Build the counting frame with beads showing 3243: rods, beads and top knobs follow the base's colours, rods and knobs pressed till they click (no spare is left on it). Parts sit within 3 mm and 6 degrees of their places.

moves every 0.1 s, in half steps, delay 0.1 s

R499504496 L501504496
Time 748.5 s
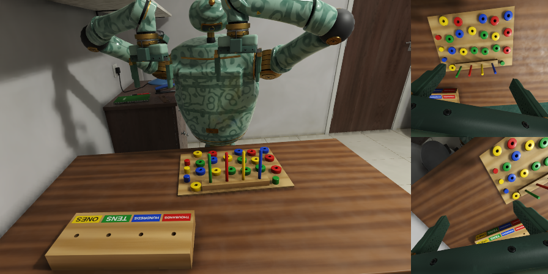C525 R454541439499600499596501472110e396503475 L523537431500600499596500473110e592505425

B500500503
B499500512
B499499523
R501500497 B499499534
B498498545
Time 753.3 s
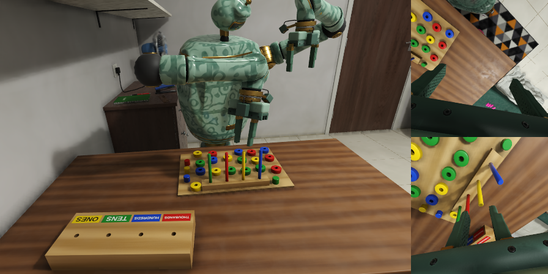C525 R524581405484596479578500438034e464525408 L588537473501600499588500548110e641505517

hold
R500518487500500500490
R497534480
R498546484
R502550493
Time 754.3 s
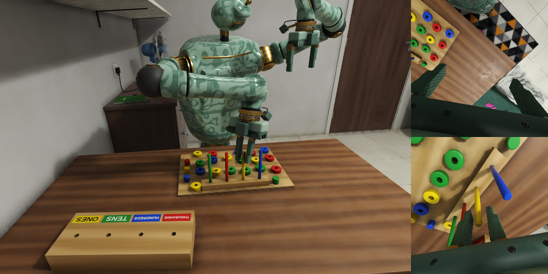C525 R523595403484597480578500438009e464534407 L588537473501600499588500548110e641505517

R503504497
hold
R503500497
R503478497
R501452497
R496432495
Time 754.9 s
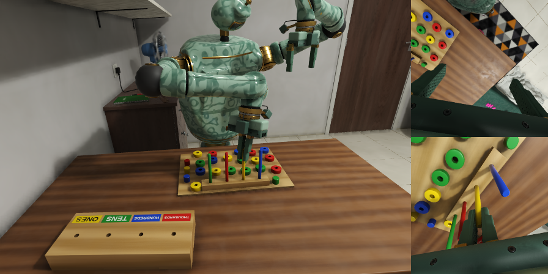C525 R523588403484597480578500438009e463530408 L588537473501600499588500548110e641505517

R485426488
R453440470500502500500
R419460452500504500500
R399476443500508500500
R394488440501512502500
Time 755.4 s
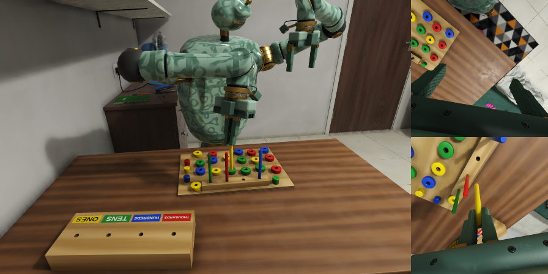C525 R507575395484597480576499435009e447522412 L588537473501600499588500548110e641505517

R393494438499514503500
R393498438499516503500
R389502438501520502500
R389504438500522500500
R390506437498522501500
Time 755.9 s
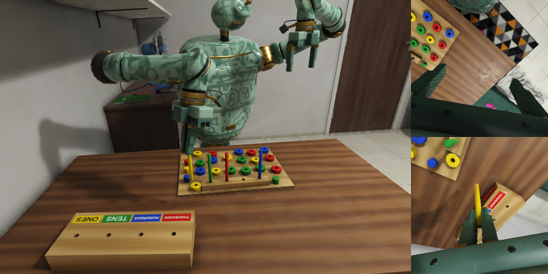C525 R476574379481597483565500424009e427524420 L588537473501600499588500548110e641505517

R390508437499524503500
R390510437501524502500
R390510435501522502500
R390512435499520503500
R390512435499520503500
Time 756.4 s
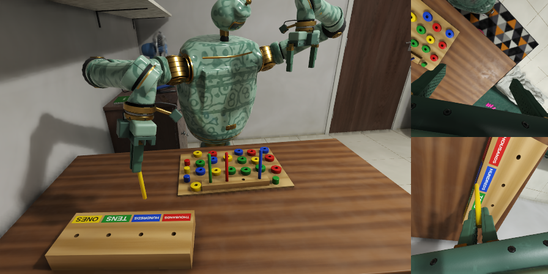C525 R443576363478597488546500411009e419527425 L588537473501600499588500548110e641505517

R388514436498518501500
R390516435498514501500
R399516438499510503500
R409514441499506503500
R432512452
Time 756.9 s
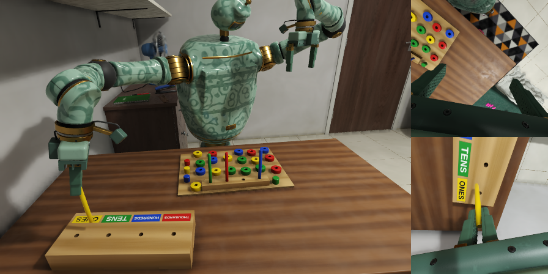C525 R415579349477597491536500407009e423529422 L588537473501600499588500548110e641505517

R456508467
R477504478
R490504484
R496502489
hold
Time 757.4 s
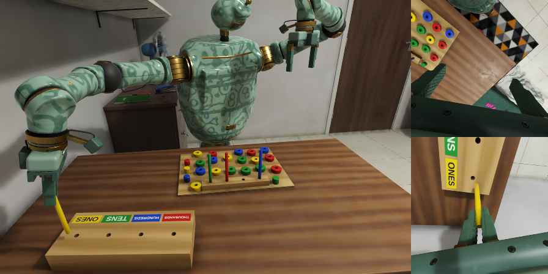C525 R411580347476597490537500407009e427530420 L588537473501600499588500548110e641505517

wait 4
R497504491
hold
R499504492
hold
hold
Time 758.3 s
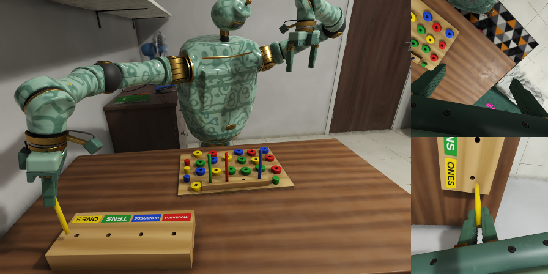C525 R411580347476597490537500407009e427530420 L588537473501600499588500548110e641505517

hold
R501504496
R504508499
R504508501
R504508501
R504508501
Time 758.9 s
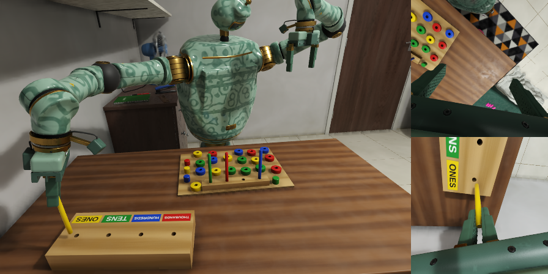C525 R412581348476596490537500407009e424530421 L588537473501600499588500548110e641505517

R505508502
R504510501
R502512495
R500514494
R500514494
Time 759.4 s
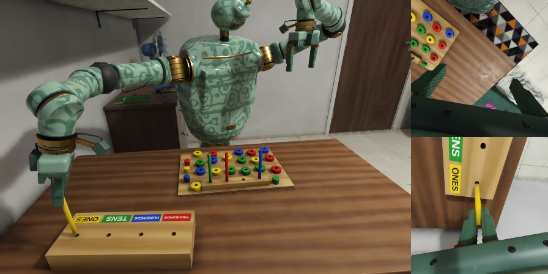C525 R413583349476597490537500407009e423531422 L588537473501600499588500548110e641505517

R500516494
R499516492
R497514492
R498514494
R498514494
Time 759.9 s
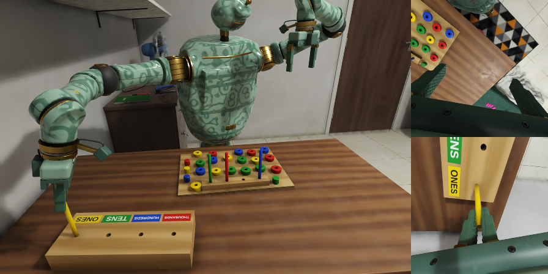C525 R413587349476597490537499407009e422532422 L588537473501600499588500548110e641505517

R500514494
R500514494
R500516494
R498516494
R498514494
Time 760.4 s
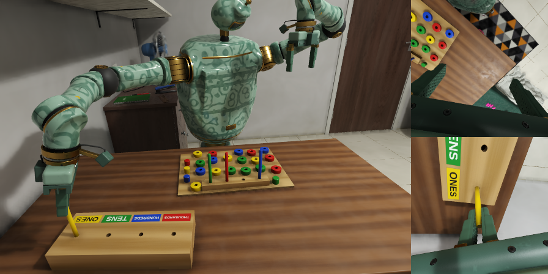C525 R413590349476597490537499407009e423533422 L588537473501600499588500548110e641505517

R498514494
R498514494
R498516494
R498520494
R497526492
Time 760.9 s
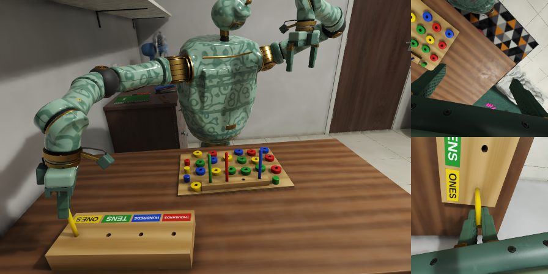C525 R413591349476596489537499407009e423534422 L588537473501600499588500548110e641505517

R498528494
R499506492 L502504495
R497506492
hold
hold
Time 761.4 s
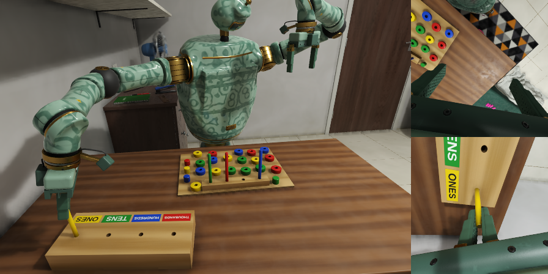C525 R413591349476596490537500407009e423534422 L589538473501600499588500548110e641506518

L499500496
hold
hold
R499502496
R499500496
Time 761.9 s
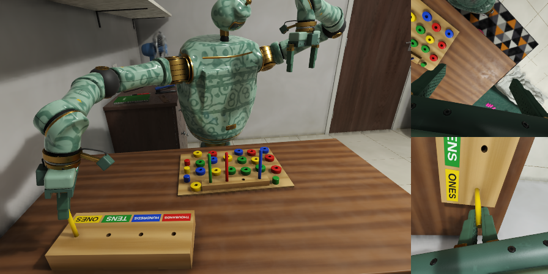C525 R413591349476596490537500407009e423534422 L589538473501600499588500548110e641505518

hold
hold
R501502496
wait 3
R500502494500500500515
hold
hold
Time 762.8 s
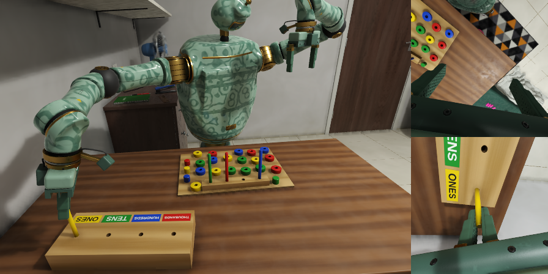C525 R413591349475596490537500407024e423534422 L589538473501600499588500548110e641505517

hold
R500502494
R518502502502502499500
R540500511502504499500
R568496523501508497500
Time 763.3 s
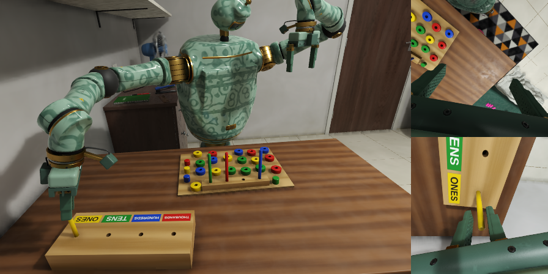C525 R418591351476597491535500406024e422533422 L589538473501600499588500548110e641505518

R592494533502516493500
R606492541504524488500
R612488547505532485500
R616486550505540483500
R614486553504544482500
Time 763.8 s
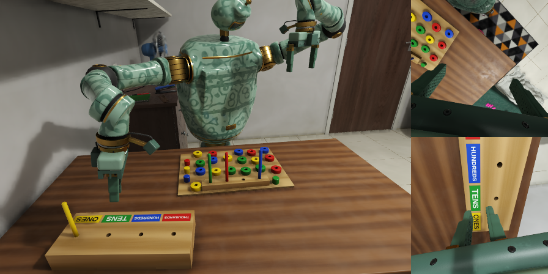C525 R446587363485599497511499401024e422532423 L589538473501600499588500548110e641505517

R612486558503546478500
R611486560500548477500
R608488563499548479500
R604490565499544479500
R600494571498540482500e475496520
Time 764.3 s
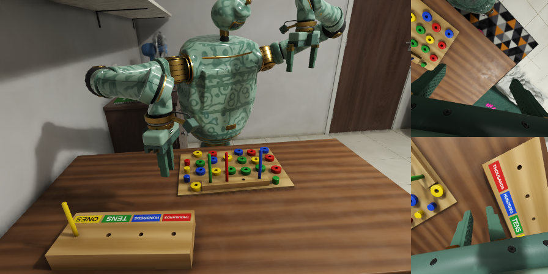C525 R475583380503600498469499405024e421534423 L589538473501600499588500548110e641505517

R597496576496536484500
R587500577498526488500
R573506574499518492500
R554510557501510496500
R536508540501504497500
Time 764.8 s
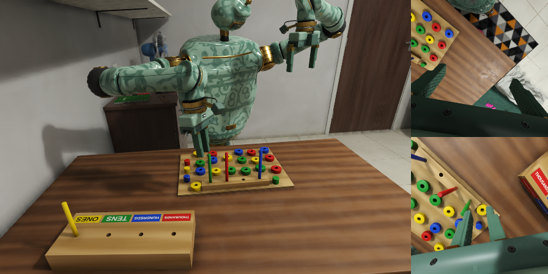C525 R496583399511599493449499414024e424534421 L589538473501600499588500548110e641505517

R520506520
hold
hold
hold
hold
